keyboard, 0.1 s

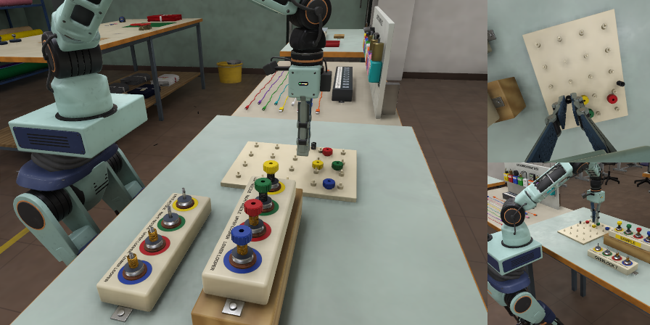R 124 330 722, 1 100 0, 26 0 97, 13. Base. Camera 1277, -2 46 89, 100 3 0

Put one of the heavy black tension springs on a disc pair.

> a12 r18 s9 x3
